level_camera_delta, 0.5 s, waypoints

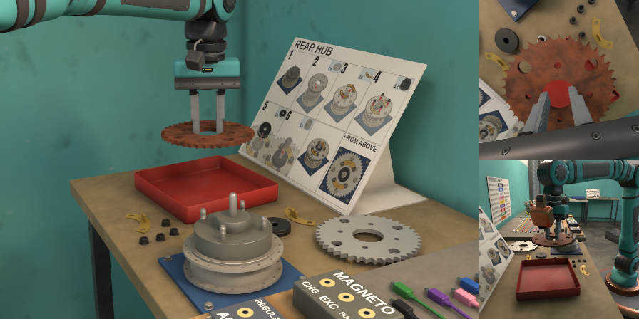R -55 284 1017, 0 100 0, -100 0 -6, 30. Base. Camera 438, 0 32 95, 100 0 0

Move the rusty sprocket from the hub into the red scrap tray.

R489586563500490500516 B500500500
